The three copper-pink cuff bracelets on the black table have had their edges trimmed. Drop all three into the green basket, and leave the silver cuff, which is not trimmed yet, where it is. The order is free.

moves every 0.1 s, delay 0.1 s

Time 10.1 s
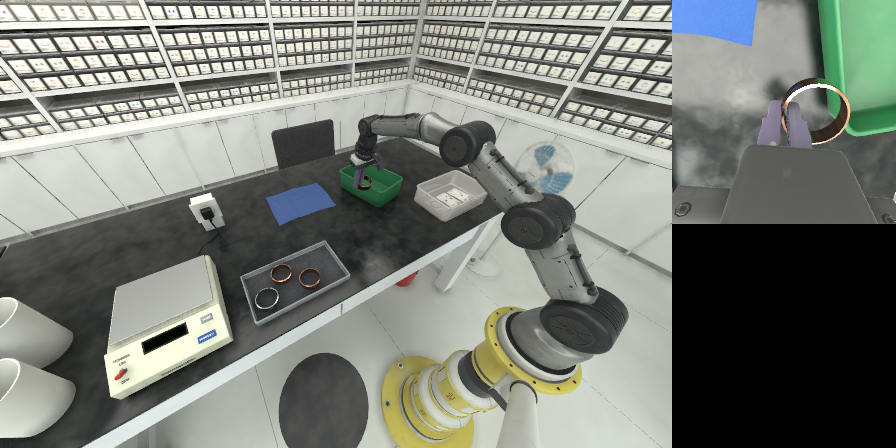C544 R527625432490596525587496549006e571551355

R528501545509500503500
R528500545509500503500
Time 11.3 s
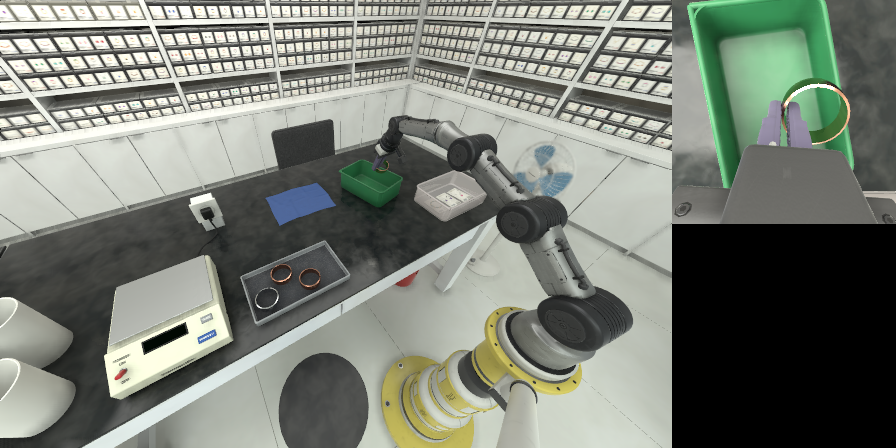C544 R546628462484589543588493547006e581563367

R500538499
R500539500
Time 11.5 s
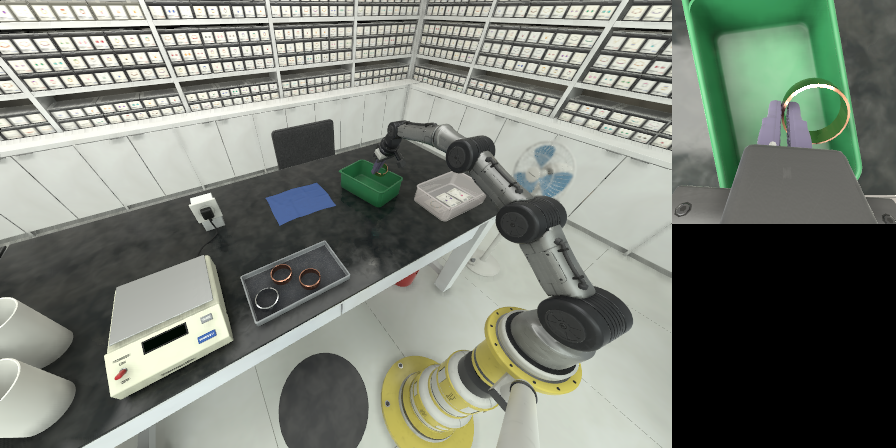C544 R546635461484589543588493547006e580566368

R500536500
R500527500
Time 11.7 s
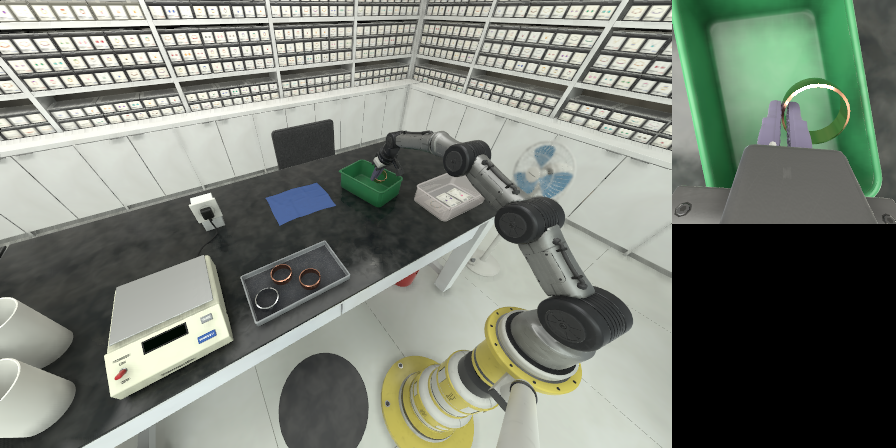C544 R546644461484589543588493547006e580570369

R500517500
R500508500500500500524
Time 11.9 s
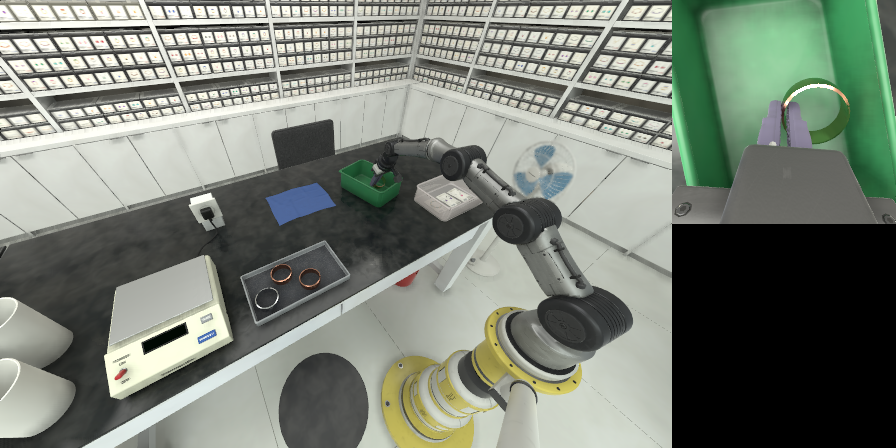C544 R546649461484589543588493547006e580572369

R500503500
hold
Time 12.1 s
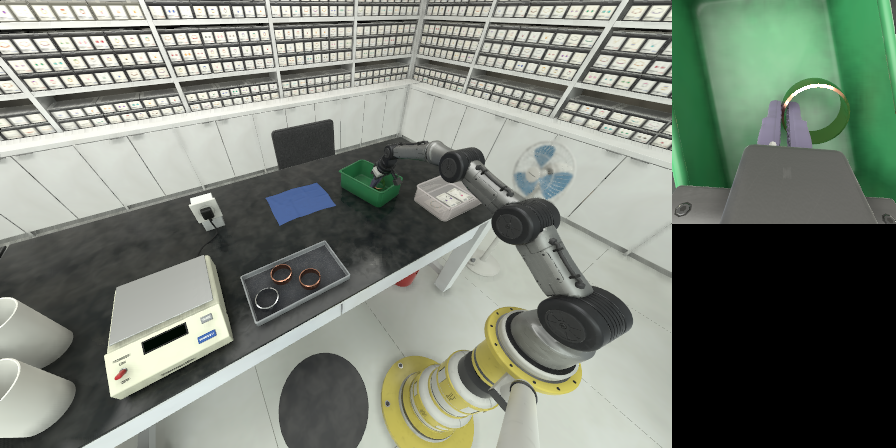C544 R546651461484589543588493547012e580572370

hold
hold
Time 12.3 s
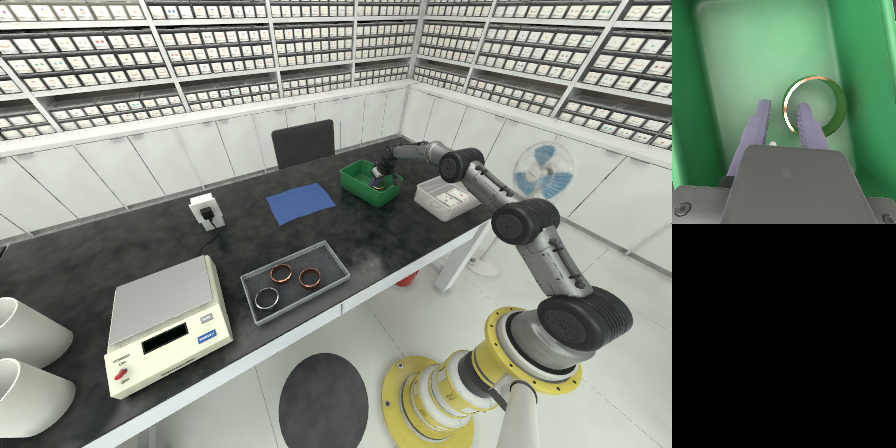C544 R546651461484589543588493547030e580572370

hold
hold
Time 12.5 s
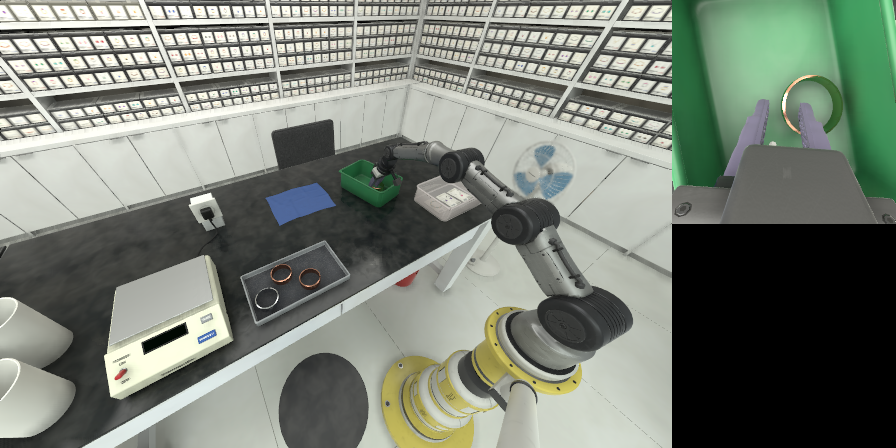C544 R546651461484589543588493547030e580572370

R500488500
R499475500
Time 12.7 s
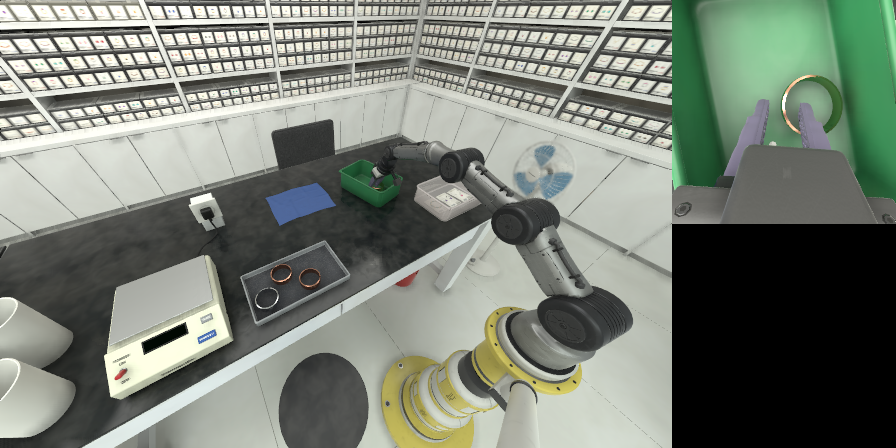C544 R546650461484589542588493547030e580571369

R498462498
R496458492
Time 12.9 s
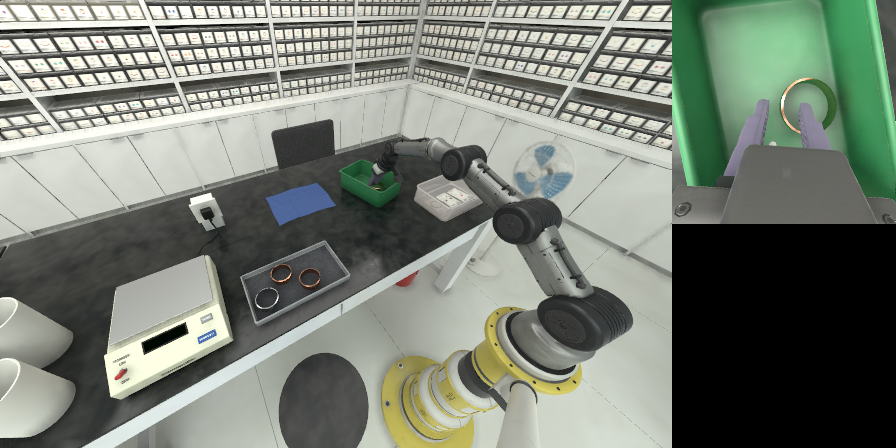C544 R546644461484589543588493547030e580567368

R490462478
R483473464
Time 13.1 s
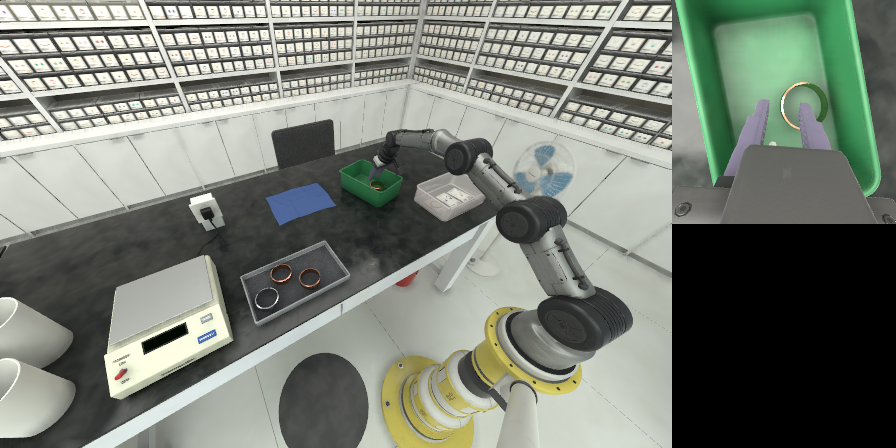C544 R544634459484589543588493547030e579559364

R479485456498500499500
R477496452495500498500
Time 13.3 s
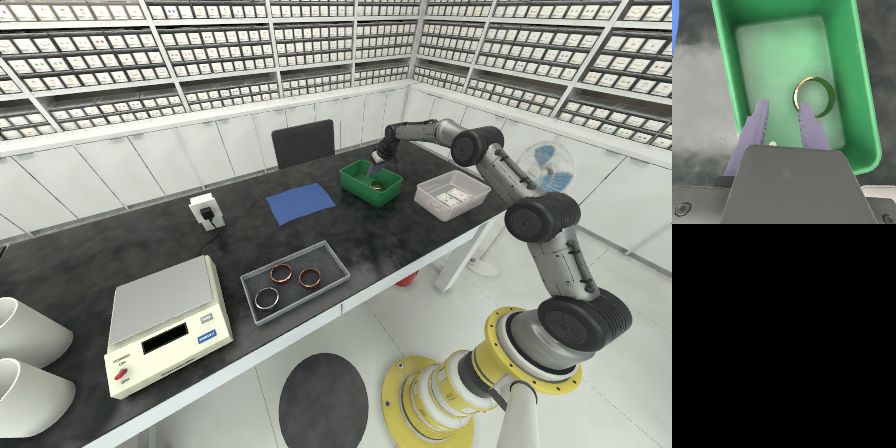C544 R540629450484589543588493547030e578551357

R476501450494500498500
R476501450493500498500
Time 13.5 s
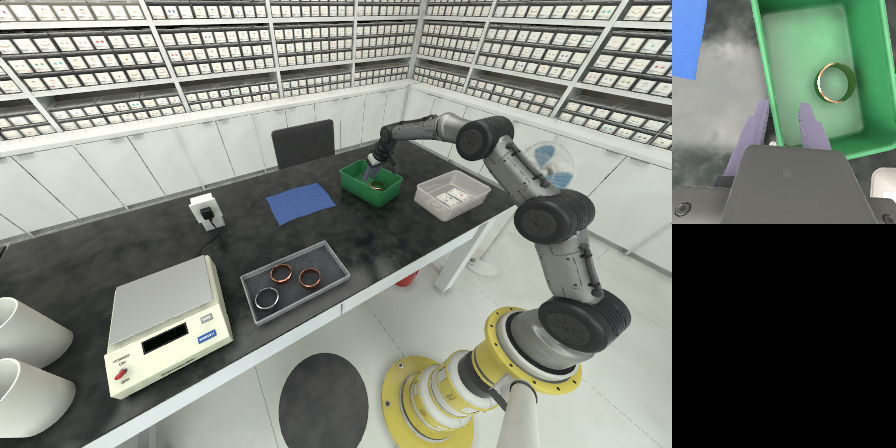C544 R534628439486591539588493548030e575546352

R476501450493500498500
R476501450493500498500
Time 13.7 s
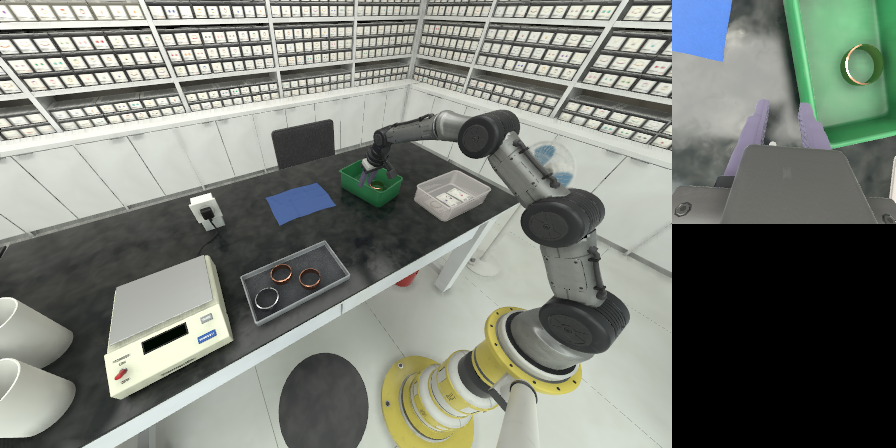C544 R529629428487593534588494548030e572543347

R477501450494500498500
R477500450494500497500
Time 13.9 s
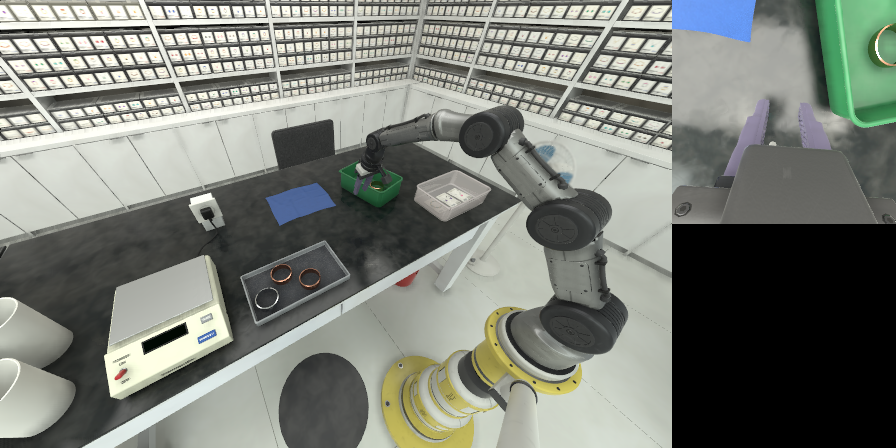C544 R524629417489595530588495548030e569540342

R476500450493500497500
R477501449493500498500
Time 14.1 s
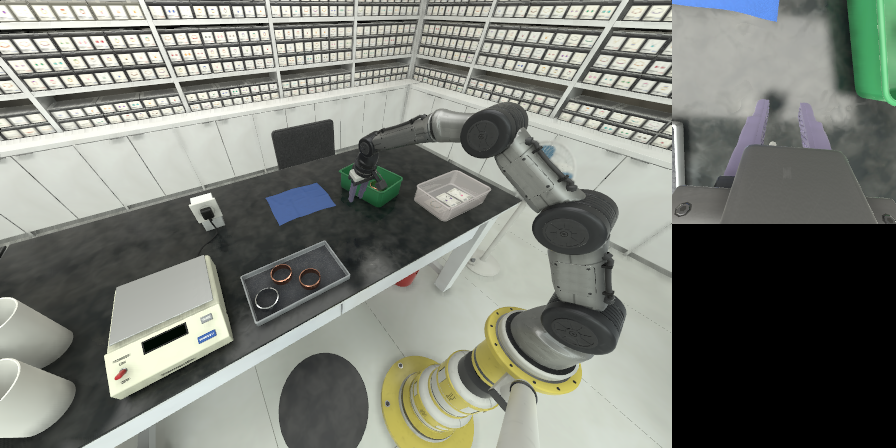C544 R518629405491596526587495548030e566538337

R477501450494500498500
R476500450494500498500
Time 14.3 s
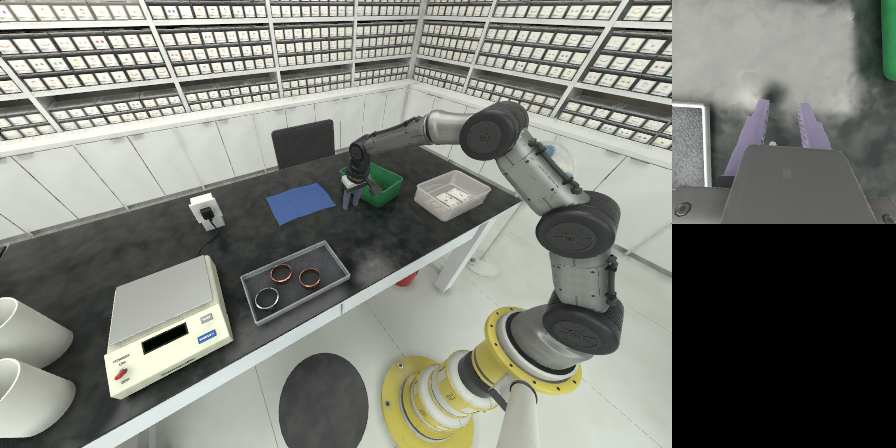C544 R513629394492597521587496548030e564537333

R476500450493501498500
R476501450493501498500
